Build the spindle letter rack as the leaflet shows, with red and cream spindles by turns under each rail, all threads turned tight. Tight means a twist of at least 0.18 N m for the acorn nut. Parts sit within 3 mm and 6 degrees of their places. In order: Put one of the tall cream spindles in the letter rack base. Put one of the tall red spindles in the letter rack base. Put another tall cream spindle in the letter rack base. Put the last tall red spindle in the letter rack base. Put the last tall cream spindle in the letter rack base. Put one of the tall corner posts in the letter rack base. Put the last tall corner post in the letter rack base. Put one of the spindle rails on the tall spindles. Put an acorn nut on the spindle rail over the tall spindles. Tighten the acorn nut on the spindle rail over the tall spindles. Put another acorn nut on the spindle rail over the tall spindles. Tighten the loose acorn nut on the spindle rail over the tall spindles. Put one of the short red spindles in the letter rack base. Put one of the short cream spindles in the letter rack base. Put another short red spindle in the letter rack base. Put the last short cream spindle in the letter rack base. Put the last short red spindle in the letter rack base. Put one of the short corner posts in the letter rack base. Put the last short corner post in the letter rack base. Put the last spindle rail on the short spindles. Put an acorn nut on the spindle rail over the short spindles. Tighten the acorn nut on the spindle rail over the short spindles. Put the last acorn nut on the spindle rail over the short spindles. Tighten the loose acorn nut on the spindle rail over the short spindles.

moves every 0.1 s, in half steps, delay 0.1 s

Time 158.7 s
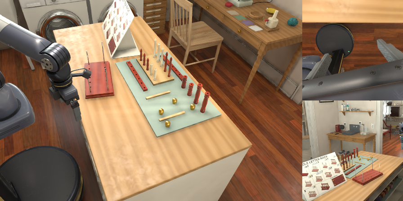C545 R432666398501600501566500425110e359576426

hold
R500494500
R500480500e500482500
R498464500e500464500
R500456500e500456500
R500460500e502458500
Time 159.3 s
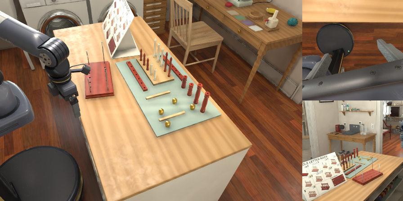C545 R432660398501600501566500425110e358572426

R500472502e502468500
Re500484500
hold
hold
hold
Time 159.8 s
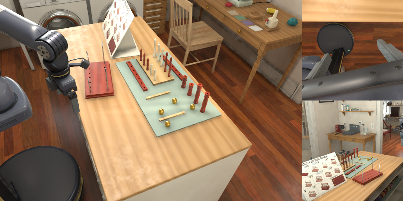C545 R433655398501600501566500425110e359565426

hold
R498504528502502498500
R495510560502506496460
R495516586504508494460
R494518598504508494460
R494520602505508492460
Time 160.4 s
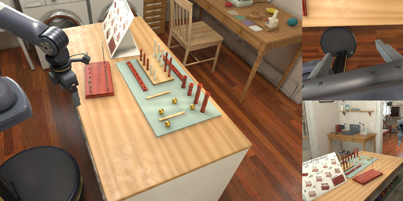C545 R432658412504600503563500422094e355564430

R496518604507508493460
R496518604507510493460
R496518602507510493460
R494520604507508493464
R494520606507508493500
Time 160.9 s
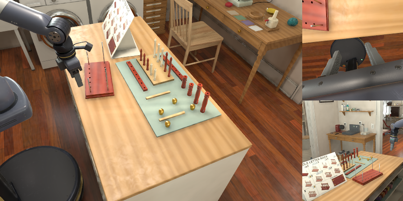C545 R431663438510599506556499417054e351563434

R495520606507510493500
R495518606507510493500
R496518604507508493500
R496520598505508492500
R498524578504508494500
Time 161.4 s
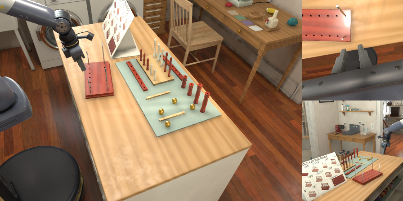C545 R430668467517598509549500413027e353564439

R498526554504504496500
R500516526502502496500
hold
R500500500502500500500
hold
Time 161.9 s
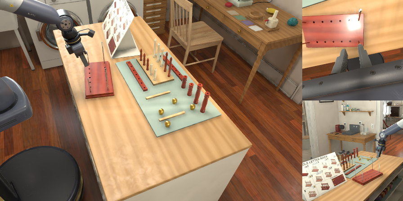C545 R430673480522597510545499411027e356565444

hold
hold
B499496499
B499489497
B498482494
B496474492
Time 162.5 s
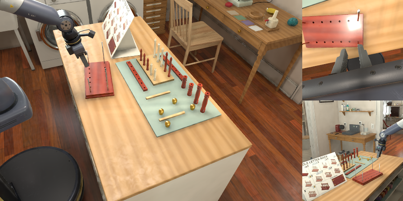C545 R431673478521597511545500411027e358565442

B495468490
B494461488
B494455486
B493449485
B492445483
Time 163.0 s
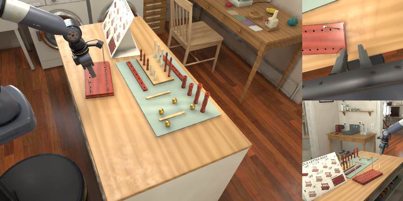C545 R446673454522597510540500408027e372565419

B491441481
B490436480
B489433480
B489432479
B490431478
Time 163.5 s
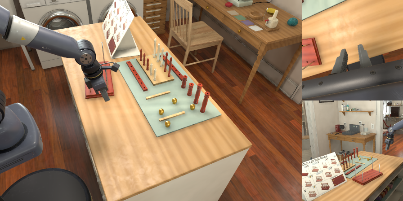C545 R464673420522597508534500406027e387565393

B490430478
B489432479
B489431479
B490435480
B491438481
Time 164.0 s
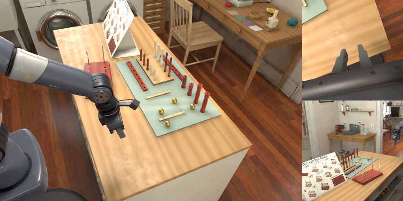C545 R485673371523597506526500403027e407565348

B491441482
B492445483
B493450484
B494457487
B494462489
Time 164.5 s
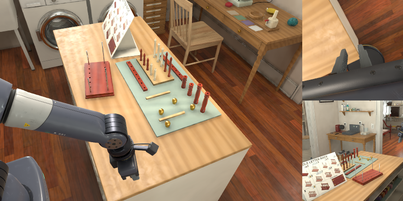C545 R497673337523597505520500402027e416565323

B495469490
B497477492
B498484495
B499491498
B499496500
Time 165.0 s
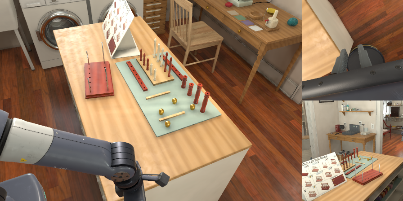C545 R502673318523597504516500401027e422565306

B500496505
B500492512
B500488519
B500484525
B500479532
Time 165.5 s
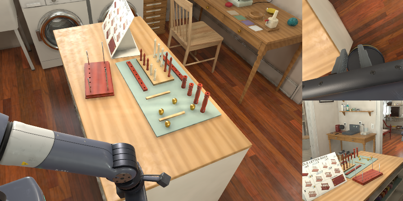C545 R503673319523597505520500402027e423565304

B500474539
B500471544
B501468549
B501464554
B501461559
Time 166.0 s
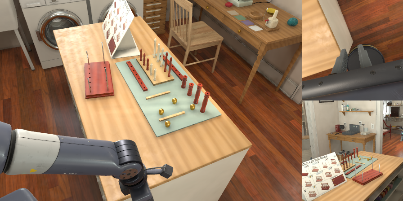C545 R504673323522597508534500406027e428565296

B501457565
B501455569
B502453572
B502450576
B502449577
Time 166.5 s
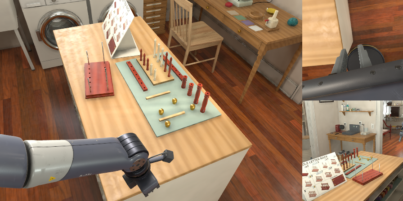C545 R505673331520597514557500418027e438565286

B502447581
B503445582
B503445582
B502446582
B502445585
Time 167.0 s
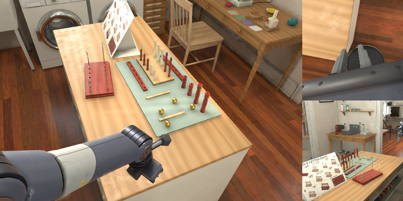C545 R505673341515597519579500439027e454565277

B503446582
B503447580
B502447581
B502449577
B502451574
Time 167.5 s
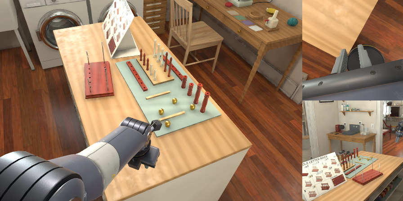C545 R500673350508597522594500467027e472565273

B502453571
B501455568
B501459563
B501462559
B501464555
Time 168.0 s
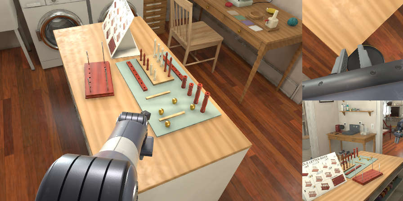C545 R494673357501597524600500495027e490565276

B501468548
B500472542
B500475538
B500479532
B500484525
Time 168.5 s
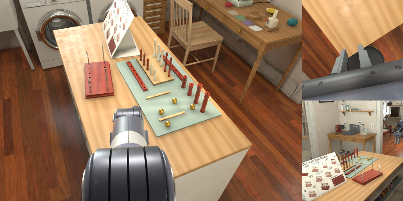C545 R490673360497597524599500512027e499565279

B500488518
B500492511
hold
B500497501
B500492500
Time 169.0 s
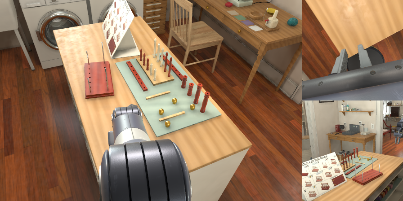C545 R488673361496597523598500517027e501565280

B500485500
B500478499
B500471499
B500465500
B500461500
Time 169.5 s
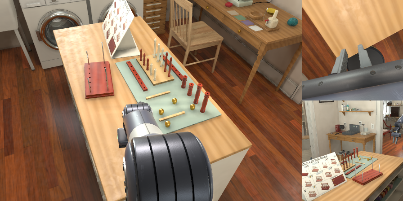C545 R499673366496597523599500517027e514565286

B500454500
B500450500
B500445499
B500441499
B500438500
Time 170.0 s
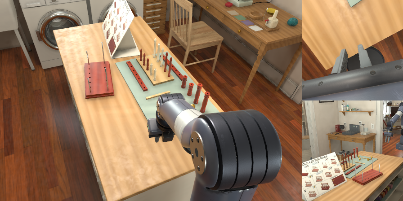C545 R520673376496597523599500517027e534565295

B500434500
B500432499
B500432499
B500429500
B500428500
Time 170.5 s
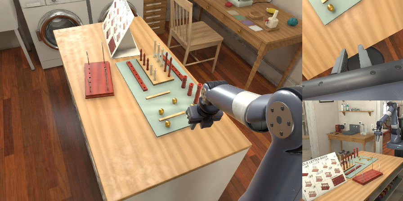C545 R554673391496597523599500517027e567565310

B500429500
B500429499
B500430499
B500433500
B500435500
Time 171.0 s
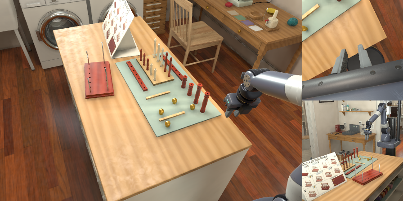C545 R590673408496597523599500517027e603565327

B500437499
B500440499
B500446500
B500450500
B500455500
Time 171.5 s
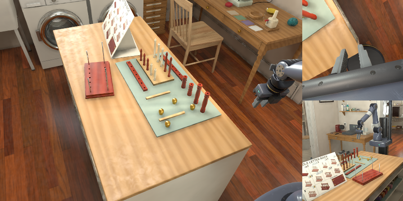C545 R621673422496597523599500517027e633565341

B500460500
B500466500
B500473499
B500479500
B500485500
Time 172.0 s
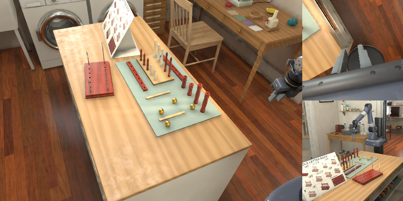C545 R640673430496597523599500516027e652565349

B500492500
hold
hold
hold
B500498503
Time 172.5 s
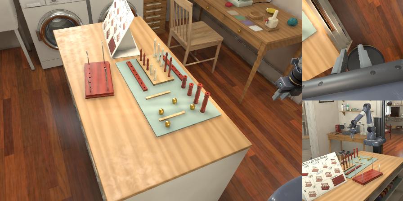C545 R644673432496597523599500517027e656565351

B500494509
B500489515
B501485522
B501481529
B501478535
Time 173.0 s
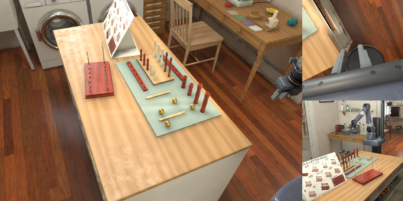C545 R642673433495597523598500521027e658565353

B501474540
B502469546
B502466551
B502463557
B503460562
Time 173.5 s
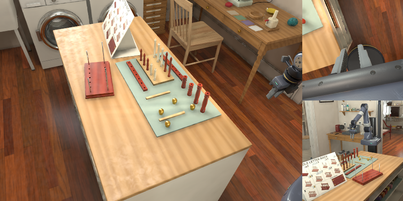C545 R637673435491597522593500537027e666565359

B504457567
B504455569
B504451574
B504450576
B504448580
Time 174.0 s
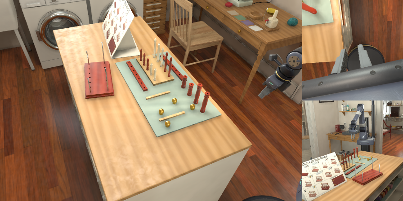C545 R627673437485597519579500562027e677565373

B505447581
B505447581
B505446583
B505446583
B505446583
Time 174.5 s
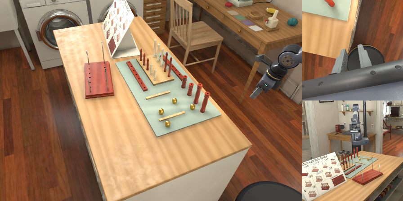C545 R616673435480597513556500583027e683565391

B505446582
B505448580
B505448580
B504450577
B504452573
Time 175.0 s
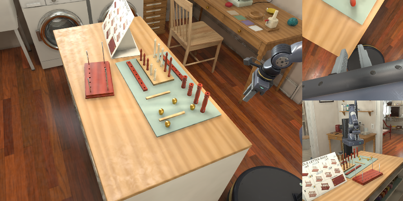C545 R606673431477597506527500596027e684565409

B504454570
B503457566
B503459562
B503462558
B502466552
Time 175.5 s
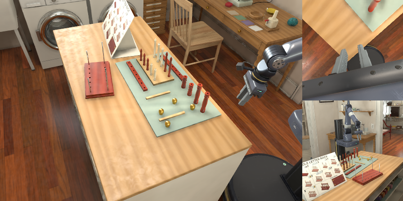C545 R599673425476597501504500600027e681565421

B501470547
B501473541
B501477535
B501481530
B501485523
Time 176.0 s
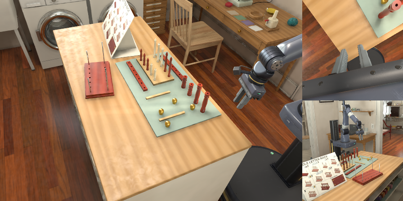C545 R596673420476597497487500599027e677565430

B501489516
B500494509
hold
hold
hold
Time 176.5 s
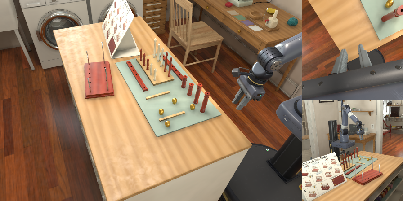C545 R594673419477597495481500598027e675565433

hold
B500499500
B500495500
B501489500
B501483500
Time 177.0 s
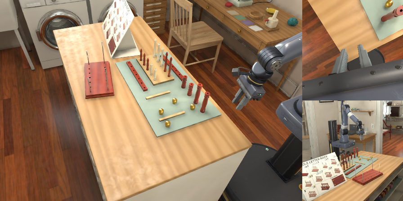C545 R594673420477597496481500598027e674565433

B501476499
B502469499
B503462499
B503456499
B502452499
